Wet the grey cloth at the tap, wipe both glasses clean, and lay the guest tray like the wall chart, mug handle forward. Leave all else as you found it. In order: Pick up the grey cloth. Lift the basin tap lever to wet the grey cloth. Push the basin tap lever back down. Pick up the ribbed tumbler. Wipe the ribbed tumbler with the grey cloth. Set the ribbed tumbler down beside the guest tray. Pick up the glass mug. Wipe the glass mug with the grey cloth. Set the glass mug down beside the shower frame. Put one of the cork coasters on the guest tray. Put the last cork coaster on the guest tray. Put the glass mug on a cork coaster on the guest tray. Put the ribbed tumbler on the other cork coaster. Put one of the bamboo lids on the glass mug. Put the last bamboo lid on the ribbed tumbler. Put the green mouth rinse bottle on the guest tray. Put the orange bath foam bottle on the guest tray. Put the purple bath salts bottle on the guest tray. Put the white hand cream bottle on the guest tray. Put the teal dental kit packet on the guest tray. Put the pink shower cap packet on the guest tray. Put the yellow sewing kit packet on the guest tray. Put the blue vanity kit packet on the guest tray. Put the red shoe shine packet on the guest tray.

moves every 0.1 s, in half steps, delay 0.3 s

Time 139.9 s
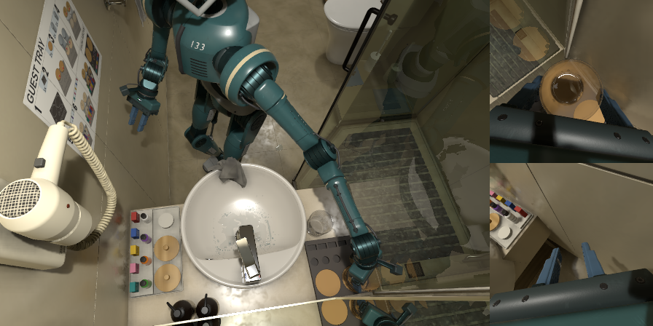C565 R407736392458574448422500562035e415743477 L608752262534588467431500428090e566707352

L500502500
L498506499502498501500
L499508502500498503500
L499508502
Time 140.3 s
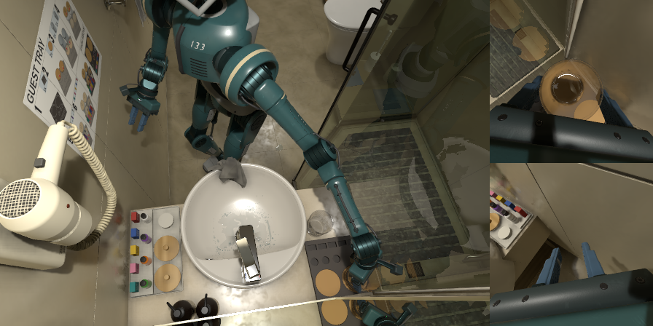C565 R407736392458574448422500562035e415743477 L608752261534588467430500428090e566707352

L499506502
L500504500
L500504500
hold
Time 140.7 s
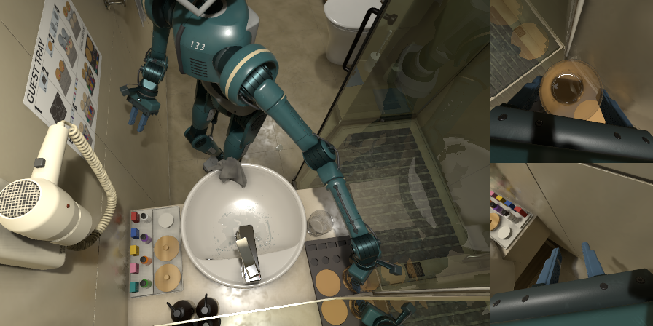C565 R407736392458574448422500562035e415743477 L607754262533589467431499428090e566707351

L500500500500500500510
L500500500500500500509
hold
hold
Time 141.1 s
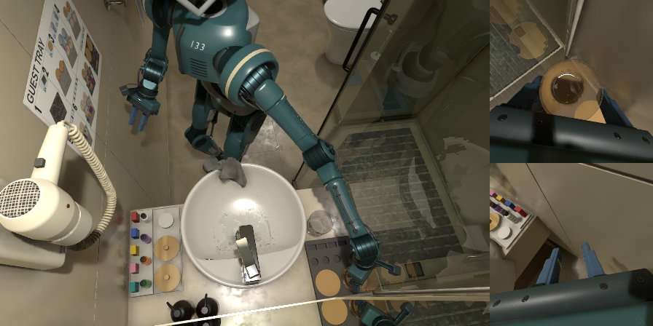C565 R407736392458574448422500562035e415743477 L607755262533589467431499428091e566707351

hold
hold
hold
hold
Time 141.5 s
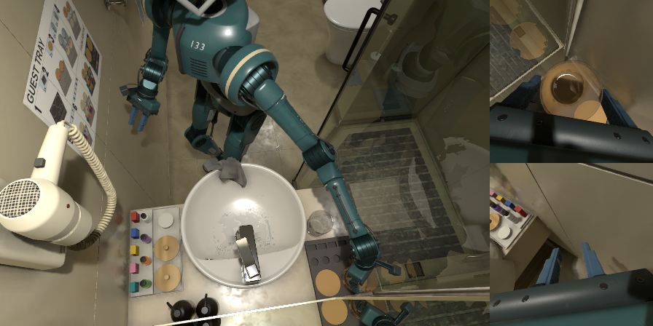C565 R407736392458574448422500562035e415743477 L607755261533589467431499428099e566707351

hold
L502500501
hold
hold
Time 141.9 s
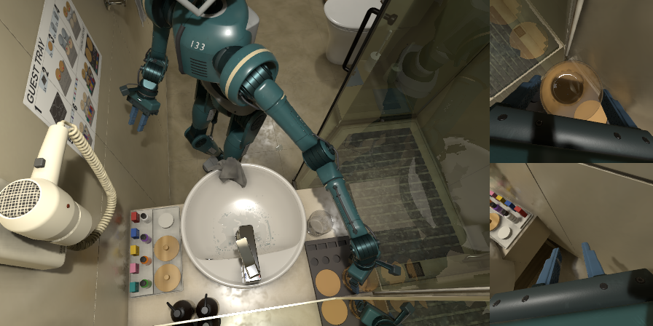C565 R407736392458574448422500562035e415743477 L607755262533589467431499428099e566707351

L497466503
L492434509
L471428533501498498500
L449442564501494498500
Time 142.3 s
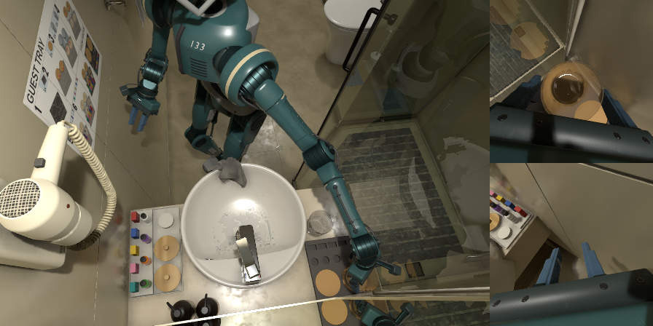C565 R407736392458575448422500562035e415743477 L608755262533589468431499428099e566707351

L441460592501490498500e515540580
L441478608501486498500e508544589
L440496615501486498500e498546591
L436506614500486500500e489546589
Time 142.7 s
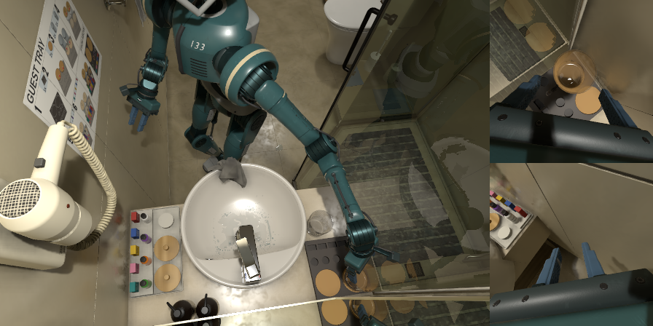C565 R407736392458575448422500562035e415743477 L600740271535588468433499426099e569710359

L435516608502486501500
L439524598502488501500
L452536570
L471542539
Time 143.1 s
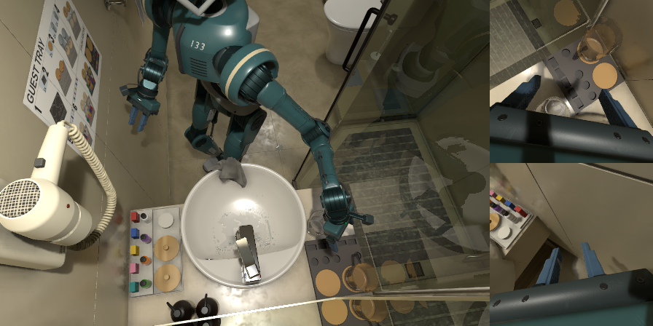C565 R407736392458575448422500562035e415742477 L586739295538588471441499419099e569720378

L488530516
L496512505
hold
hold
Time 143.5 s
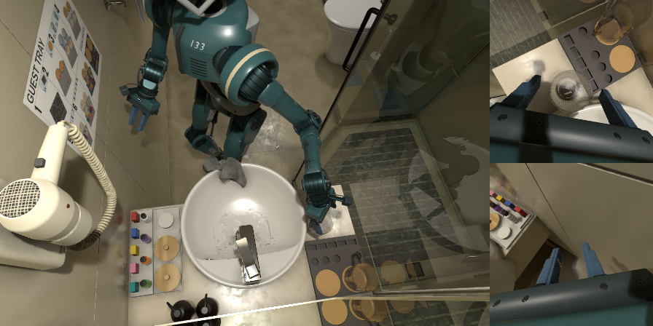C565 R407736392458574448422500562035e415742477 L578747308539588473444499417099e564726392

L497528495
L494554492
L492558493e491508508
L495544496
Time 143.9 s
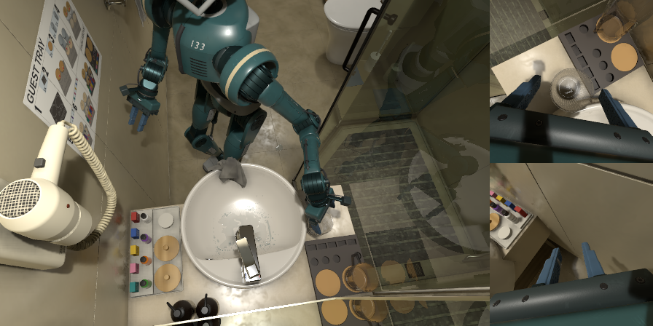C565 R407736392458574448422500562035e415742477 L578748308539588473444499417099e564727393

L500526500500498500500
L500508500
L500500500500500500500
L500498500500500500491
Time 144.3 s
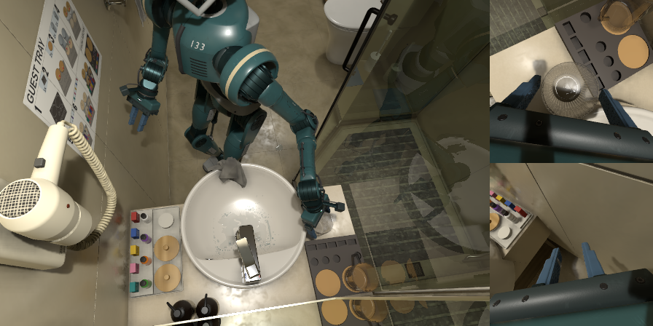C565 R407736392458575448422500562035e415742477 L577759307539588474444500417099e562729394

L500500500
L500500500500500500491
L500500500500500500491
L500500500500500500491
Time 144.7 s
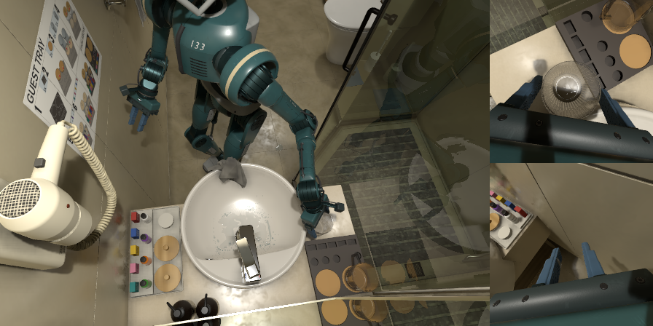C565 R407736392458574448422500562035e415742477 L577759307539588474445500417090e561729394

hold
L500494500
L500470500500500500491
L501448498
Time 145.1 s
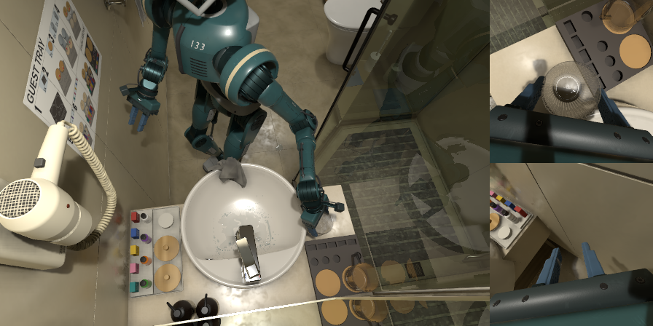C565 R407736392458574448422500562035e415742477 L577759307539588474445500417084e561729394

L500458500
hold
hold
hold
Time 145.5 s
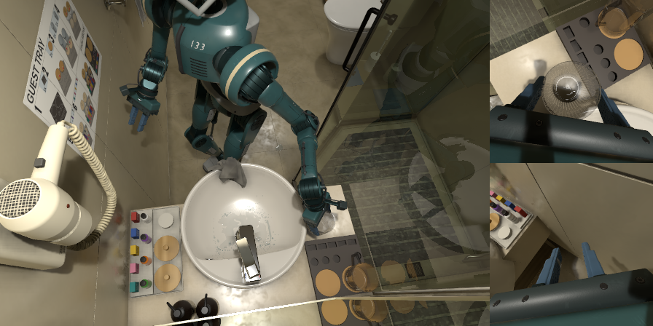C565 R407736392458574448422500562035e415742477 L577752307539588474445500417083e562728393

L507488471500502500500
L512480441500504500500
L514480411498508499500
L512486391498512499500e512470410
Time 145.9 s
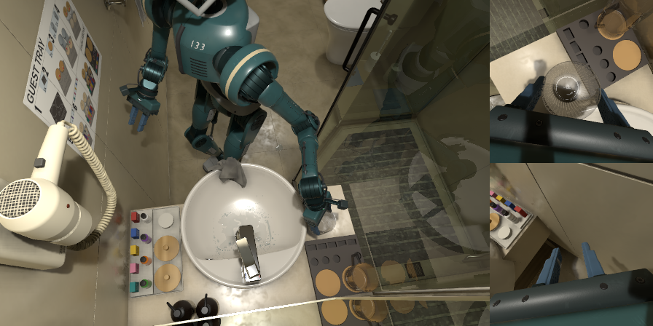C565 R407736392458574448422500562035e415742477 L577752307539588474445500417083e563728392

L513488381498514499500e508462403
L514492380500514500500e499460404
L513498384499512502500e492458406
L512504391499512502500e487456412
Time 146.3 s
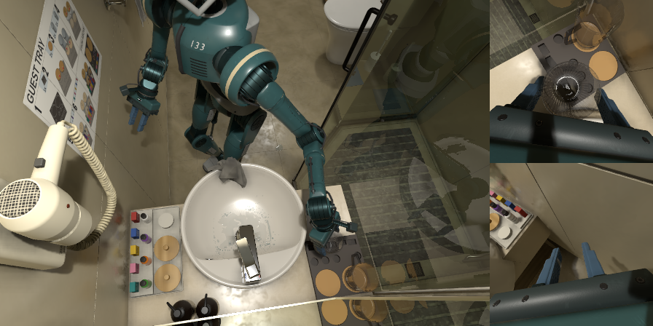C565 R407736392458574448422500562035e415742477 L580748286538588472439500420083e565723376

L507516422
L504524456
L500518482498502499500
hold
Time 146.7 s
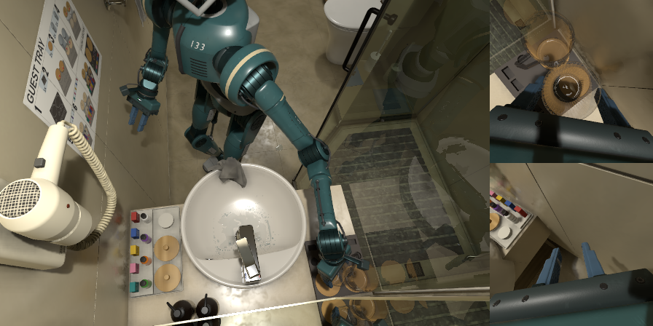C565 R407736392458575448422500562035e415742477 L583748262535588469433500426083e564714356

hold
L499500502
hold
L500500500
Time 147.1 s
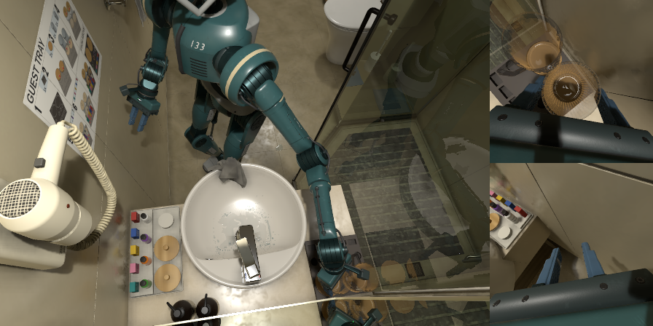C565 R407736392458574448422500562035e415742477 L583751259535588468432500427083e562712351

L498504499
L497514497
L496518499502500501500
L497514500
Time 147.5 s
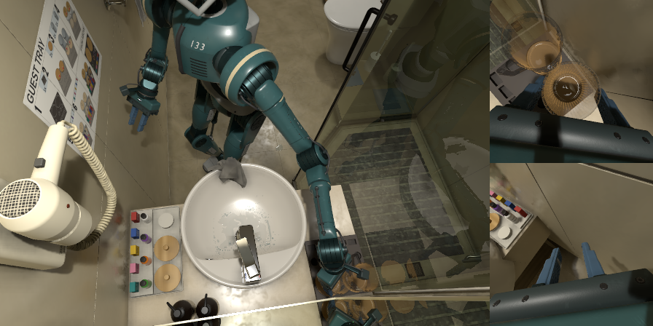C565 R407736392458574448422500562035e415742477 L583752259535588468432500427083e562712351

L500508500
L500506500
hold
hold
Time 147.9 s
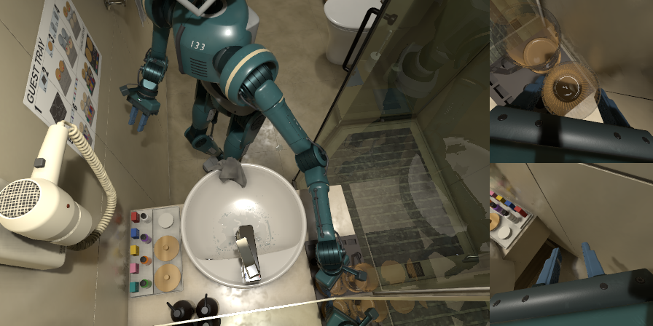C565 R407736392458575448422500562035e415742477 L583755258534589469432500427083e561713351

L502502501499500502511
hold
hold
hold
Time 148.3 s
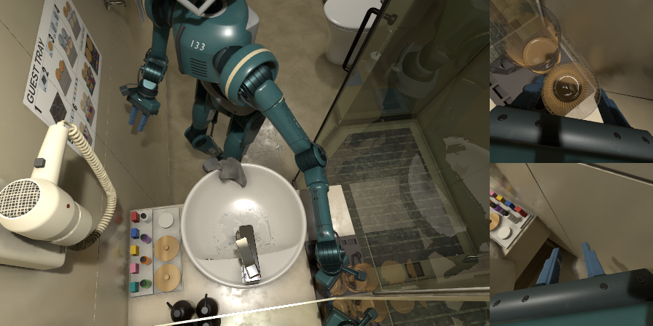C565 R407736392458574448422500562035e415742477 L583756258534588468432500427084e560713351

hold
hold
L497468503
L488438511
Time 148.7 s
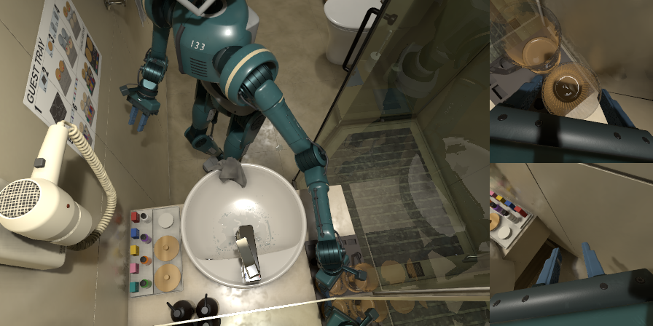C565 R407736392458574448422500562035e415742477 L583756258534588468432499427094e561713351

L460438534501508498500
L429462563501520498500
L410482578502534501500e518534574
L401492581502546501491e518528577
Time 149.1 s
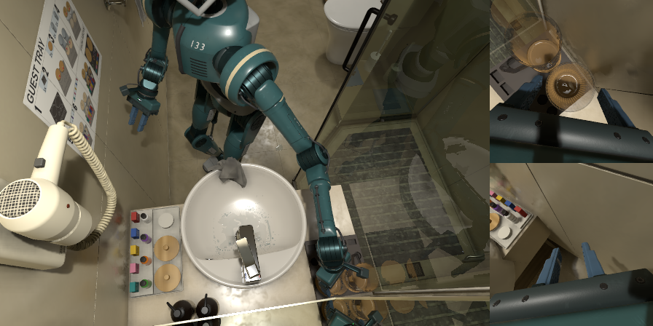C565 R407736392458574448422500562035e415742477 L581747260534588467432499427094e562713352

L396496582503552500500
L395498581503554500491
L396500582502556501500
L394500582502556501491e511506560
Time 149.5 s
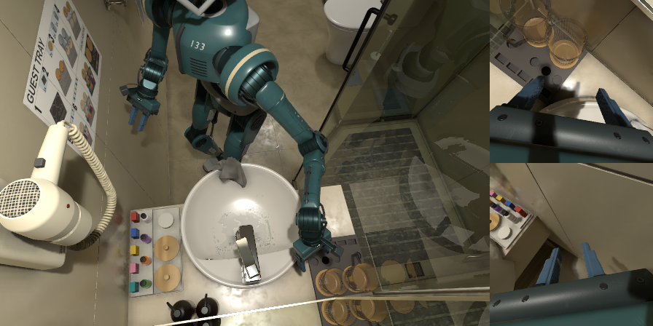C565 R407736392458574448422500562035e415742477 L561744277524589460414500449085e565719365

L391500580502556501500
L388502577503556500491
L381502569504554501500
L377502560503552503491
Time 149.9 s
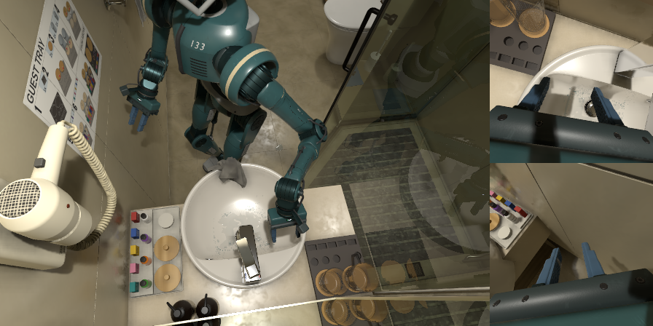C565 R407736392458574448422500562035e415742477 L539743294507589455401501487070e567722380

L371502541502548501500
L367502525503542500491
L365504502504534501500
L368506481504526501492
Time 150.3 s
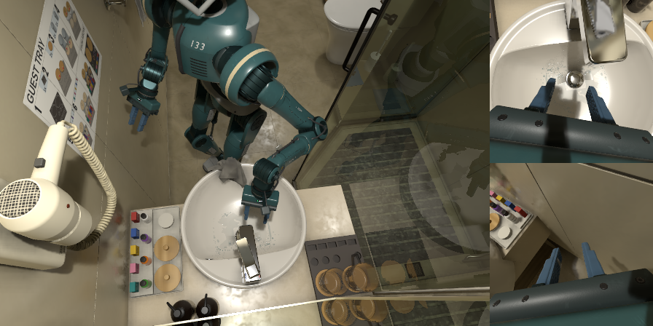C565 R407736392458574448422500562035e415742477 L513744308490590457403501525053e568722383

L374508459502518501500
L379508445502510501500
L384506436503506500500
L385506431
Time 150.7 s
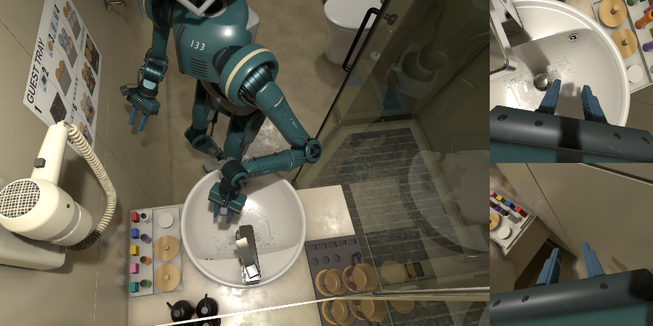C565 R407736392458574448422500562035e415742477 L485745308481591463411501546036e560722363

L386514433502502501500
L387526441502504501500
L394548463
L406566487500502500500
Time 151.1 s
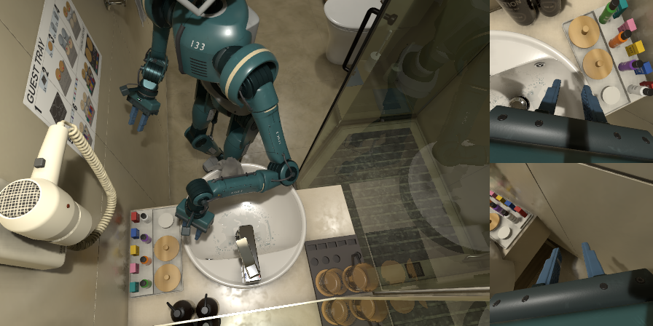C565 R407736392458574448422500562035e415742477 L461747294481592465413501549036e539723343

L436568500
L466558502
L487534502
L496512502
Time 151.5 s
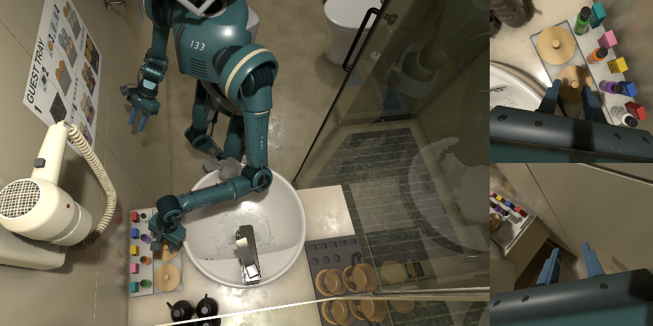C565 R407736392458574448422500562035e415742477 L440758288481592466414501551036e517725339

L498502499
hold
L500502500
L501516498
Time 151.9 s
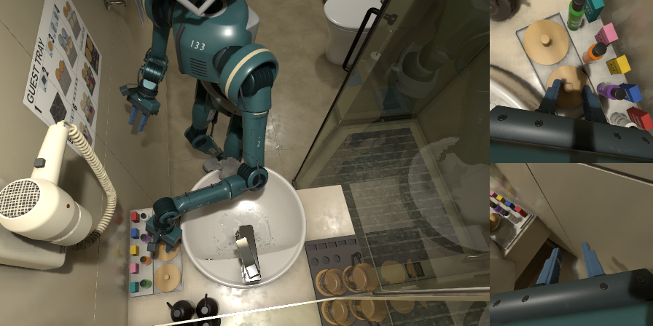C565 R407736392458574448422500562035e415742477 L438765288481592466414501551036e514727341

L500534497
L500542497
L500540497
L501524498
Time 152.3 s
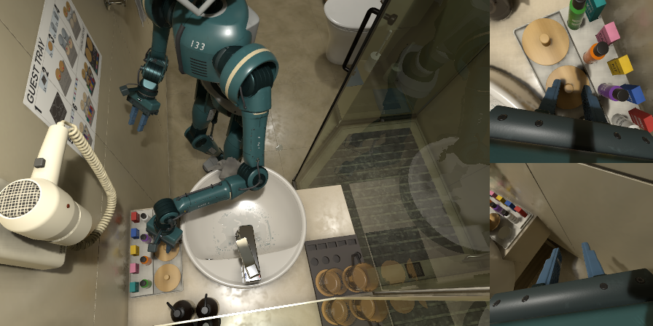C565 R407736392458574448422500562035e415742477 L438767288480592466414501551036e514727341

hold
hold
L500500500500500500493
L500500500
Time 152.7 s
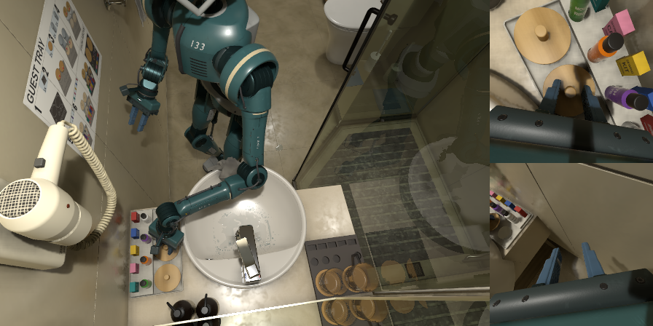C565 R407736392458575448422500562035e415742477 L438774288480592466414501551036e513729343

L500500500500500500493
hold
L500500500500500500493
hold
